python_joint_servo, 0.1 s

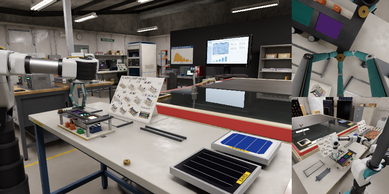R joints 84 8 -81 97 -97 99 157, 396 124 101, 0 0 -100, -35 94 0, 21, tips 0 -16 199, 15 8 200, -15 8 200. Torso joints 379. Base. Camera 355 -1173 374, 34 92 -18, 94 -35 -2
arm.servo_j([1.466, 0.147, -1.415, 1.689, -1.685, 1.724, 2.735])
arm.gripper.move(0.021)
arm.move_thumb(0.000, -0.016, 0.199)
arm.move_index(0.015, 0.008, 0.200)
arm.move_middle(-0.015, 0.008, 0.200)
torso.move(0.379)
base.move(0.000, 0.000, 0.000)

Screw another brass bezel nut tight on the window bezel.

arm.servo_j([1.461, 0.146, -1.409, 1.687, -1.689, 1.729, 2.904])
arm.gripper.move(0.022)
arm.move_thumb(0.000, -0.017, 0.199)
arm.move_index(0.016, 0.009, 0.200)
arm.move_middle(-0.016, 0.008, 0.200)
